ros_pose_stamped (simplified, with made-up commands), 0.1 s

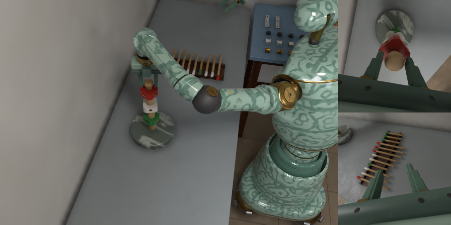R 652 -177 266, 37 69 -62, 88 -48 0, 46. L 529 492 314, 0 0 -100, -75 -66 0, 44. Base. Camera -136 1103 1232, 43 -47 -77, -74 -67 -1
right_pose: {position: {x: 0.6525, y: -0.1775, z: 0.2658}, orientation: {x: -0.772, y: -0.460, z: -0.376, w: 0.224}}
right_gripper: {position: 0.0464}
left_pose: {position: {x: 0.5293, y: 0.4925, z: 0.3143}, orientation: {x: 0.910, y: -0.415, z: 0.002, w: 0.001}}
left_gripper: {position: 0.0444}
base: {forward: 0.0000, left: 0.0000, turn_left: 0.000}

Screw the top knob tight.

right_pose: {position: {x: 0.6526, y: -0.1774, z: 0.2655}, orientation: {x: -0.773, y: -0.460, z: -0.375, w: 0.224}}
left_pose: {position: {x: 0.5295, y: 0.4927, z: 0.3141}, orientation: {x: 0.981, y: -0.193, z: 0.002, w: 0.000}}
base: {forward: 0.0000, left: -0.0001, turn_left: 0.000}
